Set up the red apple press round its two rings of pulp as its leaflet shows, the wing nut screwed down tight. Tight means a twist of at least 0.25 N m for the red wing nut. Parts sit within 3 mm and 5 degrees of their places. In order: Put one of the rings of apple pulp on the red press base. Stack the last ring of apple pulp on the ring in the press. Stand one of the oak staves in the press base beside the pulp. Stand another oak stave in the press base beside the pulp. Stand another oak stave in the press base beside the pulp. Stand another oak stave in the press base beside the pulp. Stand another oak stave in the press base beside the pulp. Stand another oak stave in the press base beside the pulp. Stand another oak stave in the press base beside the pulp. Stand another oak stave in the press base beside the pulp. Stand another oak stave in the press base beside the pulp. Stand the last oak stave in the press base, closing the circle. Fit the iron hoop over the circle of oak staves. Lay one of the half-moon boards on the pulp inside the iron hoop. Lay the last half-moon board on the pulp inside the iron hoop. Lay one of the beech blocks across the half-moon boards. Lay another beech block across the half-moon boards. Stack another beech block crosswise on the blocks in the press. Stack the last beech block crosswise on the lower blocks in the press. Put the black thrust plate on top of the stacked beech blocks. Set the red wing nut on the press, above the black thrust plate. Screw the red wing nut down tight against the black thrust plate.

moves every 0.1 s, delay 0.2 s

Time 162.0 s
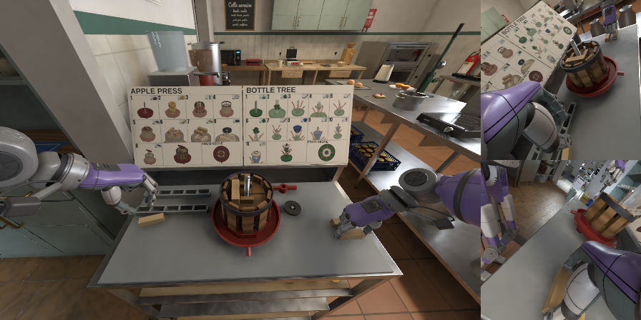C538 R584621313500600500400500496048t515503625i515589626m506544572r490540564e621536257 L438579308500600500432500427022t515472625i524435625m507434625r490460566e376527232 E488538

R499482500m500500497r500500497
R495480501500497499500
R488484502500492499500t500521499i502479499m500500497r500501497
R472488506500481500500
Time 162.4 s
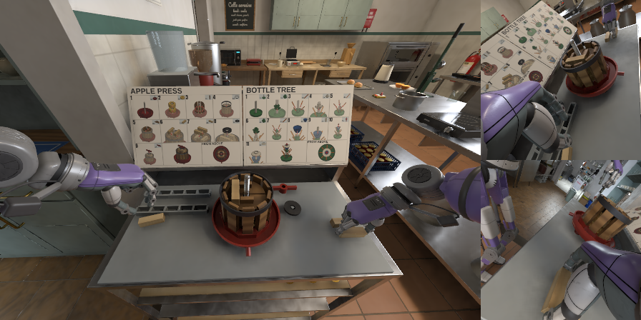C538 R584618313500600500400500496048t515503625i515589625m506544569r490540561e622534255 L438579308500600500432500427022t515472625i524435625m507434625r490460566e376527232 E488538

R456492509500469500500m500500497r500501498
R448501511500462500500e478517552
R448508510500460500500
R461510505500469500500m500501498r500501499
